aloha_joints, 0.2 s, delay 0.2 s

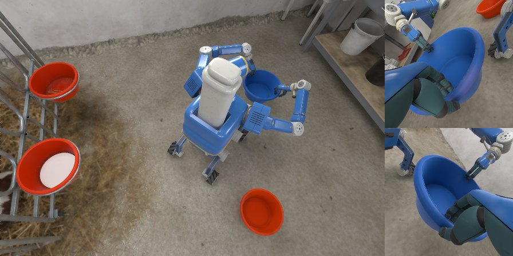R joints 37 57 -16 95 97 -90 -51, 540 -254 406, 0 0 -100, 12 99 0, 17, tips 15 36 123, 21 66 125, 4 68 125. L joints 70 46 -57 84 108 -72 -51, 576 50 406, 0 0 -100, 12 99 0, 16, tips 15 -32 124, 21 -63 125, 4 -65 125. Torso joints 22. Base. Camera -679 -227 1640, 39 24 -89, 60 -80 5
[1.214, 0.802, -0.996, 1.462, 1.892, -1.259, -0.894, 0.17, 0.015, -0.032, 0.124, 0.021, -0.063, 0.125, 0.004, -0.065, 0.125, 0.653, 0.988, -0.285, 1.656, 1.690, -1.578, -0.888, 0.17, 0.015, 0.036, 0.123, 0.021, 0.066, 0.125, 0.004, 0.068, 0.125, 0.022, 0.000, 0.000, 0.000]

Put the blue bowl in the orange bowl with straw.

[1.296, 0.958, -0.900, 1.624, 1.990, -1.354, -0.743, 0.02, 0.018, -0.060, 0.112, 0.020, -0.044, 0.118, 0.004, -0.057, 0.122, 0.818, 1.023, -0.250, 1.742, 1.795, -1.694, -0.692, 0.02, 0.018, 0.061, 0.112, 0.020, 0.048, 0.119, 0.004, 0.060, 0.122, 0.022, 0.000, 0.000, 0.000]
